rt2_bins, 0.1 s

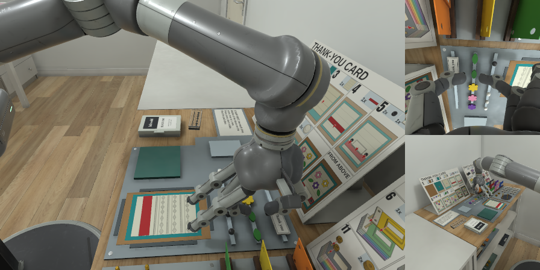R 611 -424 37, 1 -1 -100, -93 37 -1, 24, tips 0 -25 158, 30 124 157, 0 23 160, -30 124 157. Base. Camera 373 -653 436, 37 73 -57, 90 -43 2

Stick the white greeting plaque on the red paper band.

0 135 124 125 128 128 128 214 128 128 128 128 128 128 128 128 128 128 128 128 128 128 128
